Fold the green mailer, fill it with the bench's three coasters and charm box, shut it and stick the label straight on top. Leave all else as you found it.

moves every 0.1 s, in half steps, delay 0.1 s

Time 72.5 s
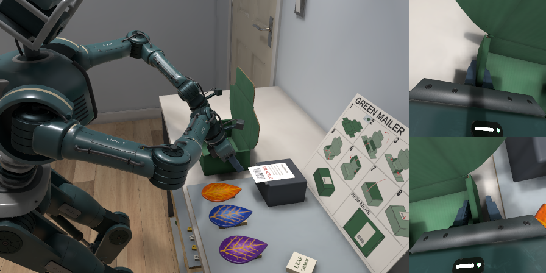C529 R523670502552584511521500402037e477618424 L511672556553584510519499402009e432599600

R452424474500500504540
R452434462498500508540
R452456440496500518540e490470444 L500500500500498500500
R454476420494500526540e482476430
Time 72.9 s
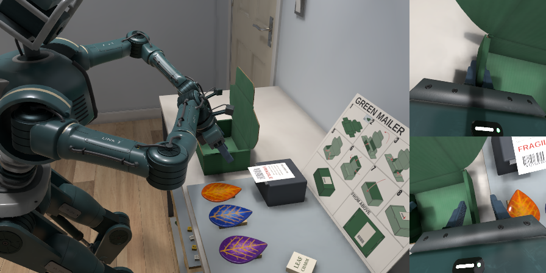C529 R513655495549586511521500402060e476612416 L511672556553584510519499402009e432599601

R456486408494500530532e476480428
R454488406494500532500
R454488406492500534500
R458490412492500532500
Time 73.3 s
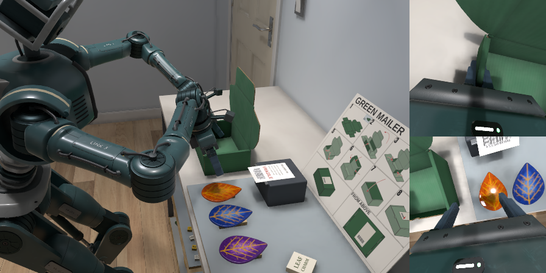C529 R503652475529596507521500402096e472608400 L511672556553584510520499402009e432599600

R474494446496500520500
R490498480
hold
hold
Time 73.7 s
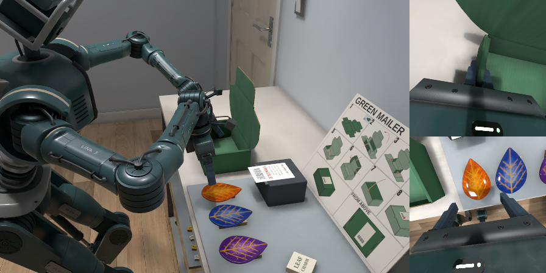C529 R498651465517598504521500402097e467607392 L511672556553584510520499402009e432599600

hold
hold
hold
L498498500
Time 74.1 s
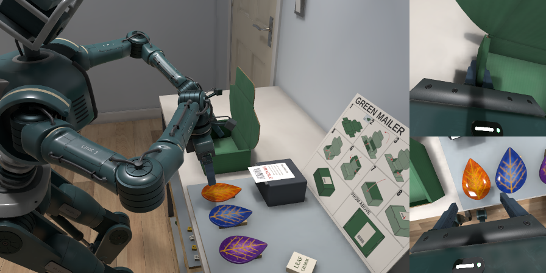C529 R498651465517598504521500402097e467607392 L511672556553584510520499402009e432599600

hold
hold
L500500500
hold
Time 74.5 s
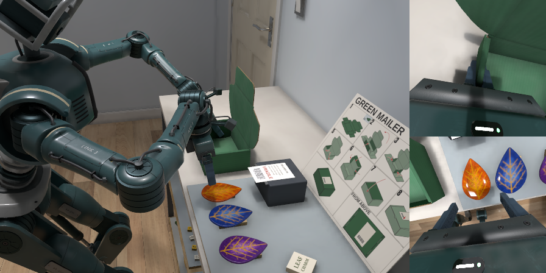C529 R499651465517598504521500402097e467607392 L511672556553584510520499402009e432599601

R498518502
R492552502500502500500
R492572502
R496572502500502500500
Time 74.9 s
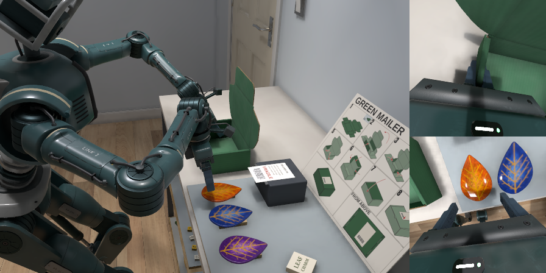C529 R498658465517598504520500402097e467609392 L511672556553584510520499402009e432599601

R504556502
R514536504
R522520504e506500510
R528508506
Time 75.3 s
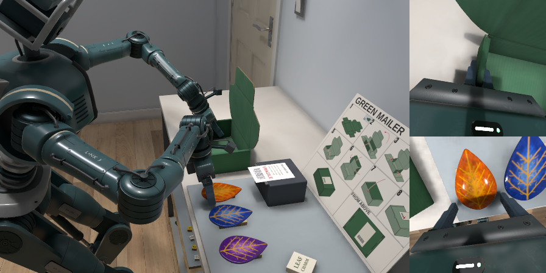C529 R499669466517599503520500402097e466614393 L511672556553584510520499402009e432599601

R526500504
R516500502
R508500500
hold
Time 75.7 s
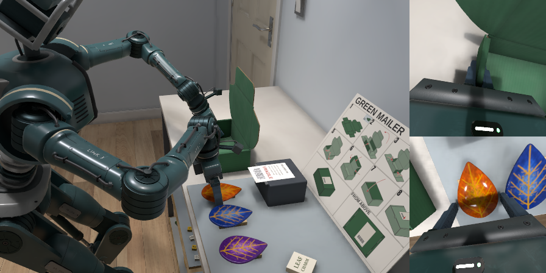C529 R504670467517598503520500402097e468614395 L511672556553584510520499402009e432599601

hold
R500500500500500500485
hold
hold
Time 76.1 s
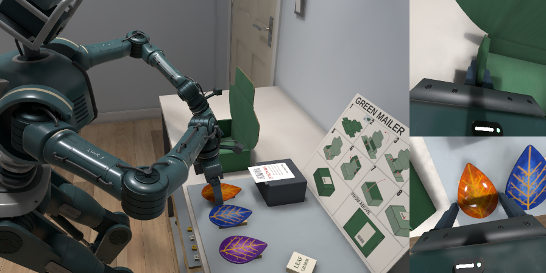C529 R504670467517598504520500402089e468614395 L511672556553584510520499402009e432599601

hold
hold
R500500500500500500494
hold
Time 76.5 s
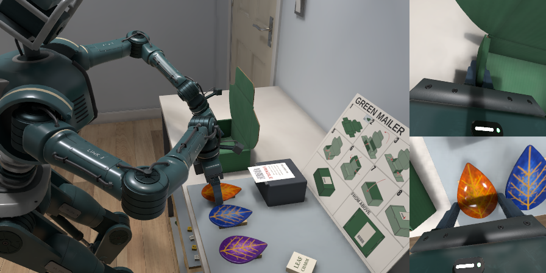C529 R504670467517598503520500402087e468614395 L511672556553584510520499402009e432599601

hold
hold
hold
R498498502
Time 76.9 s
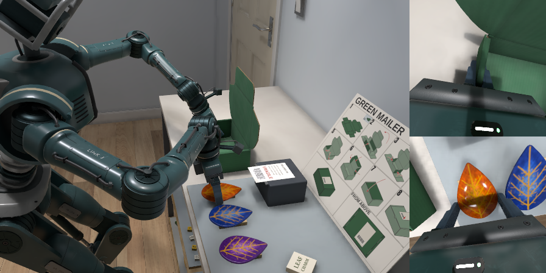C529 R504670467517598503520500402087e468614395 L511672556553584510520499402009e432599601

hold
hold
hold
R488460498
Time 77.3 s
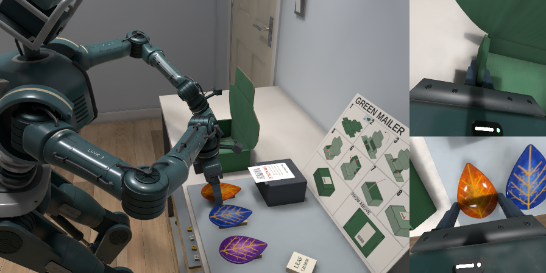C529 R504670467517598503520500402087e468614395 L511672556553584510520499402009e432599601

R476422500 L500502500
R478418514 L500502500
R486436534 L500504498
R498458562
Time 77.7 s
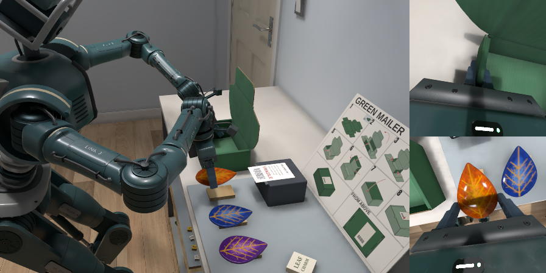C529 R500655469517598504520500402087e468609395 L511672556553584510520499402009e432599600

R506474584e538484576 L500502500500500498500
R510484596500498500500
R510486598
R510486598
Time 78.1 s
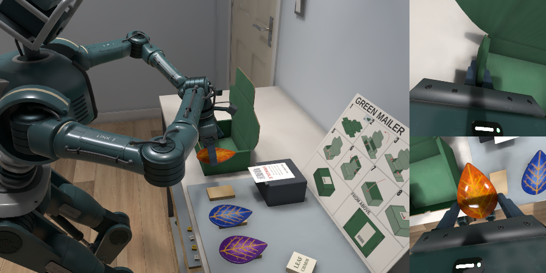C529 R501650488517599503520500402087e476606410 L511672556553584510520499402009e433599600

R512486598
R514494596
R516504592
R518526576
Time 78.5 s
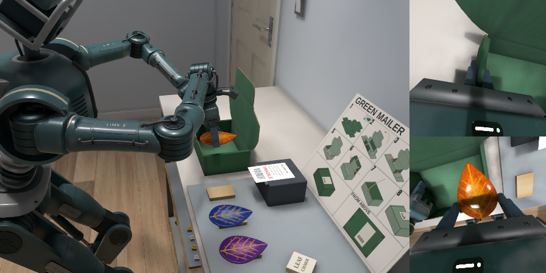C529 R503648509516599503520500402087e479605432 L511672556553584510520499402009e433599600

R518550554e494516550
R512570528502498500500e496526528
R504578508
R502578500
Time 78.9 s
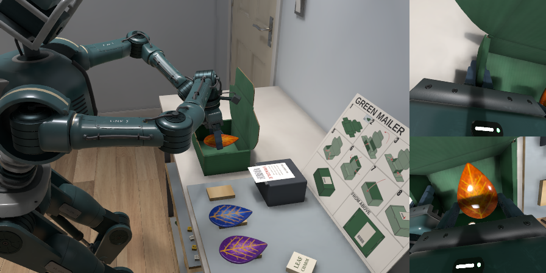C529 R506659519516599504521500402087e478608445 L511672556553585510520499402009e433599600

R504570498500500498500
R506554500
R508534502500500500510
R506516500
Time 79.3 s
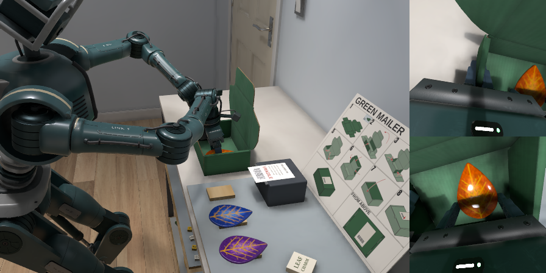C529 R507673519517598504521500402087e477616445 L511672556552585510520499402009e433599600

hold
hold
R498492500
R500456500
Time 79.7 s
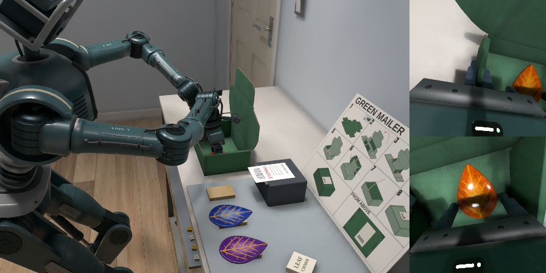C529 R508674519517598504521500402097e477617445 L511672556553584510520499402009e433599600

R500418500e508456498
R502404496e508446492
R502410486500500500507
R502438460
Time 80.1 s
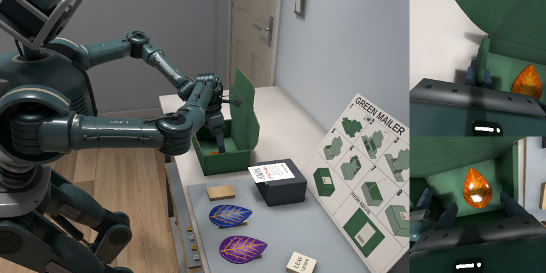C529 R508657518517598504521500402097e478609444 L511672556553584510520499402009e433599600

R500466432
R502488412
R502498402
R502502400e488500404
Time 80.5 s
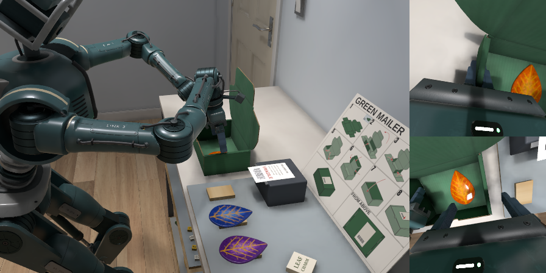C529 R508650502517598504521500402104e479606431 L511672556553584510520499402009e433599600

R502502398
R502502398498498500500
R502502400
R502500400
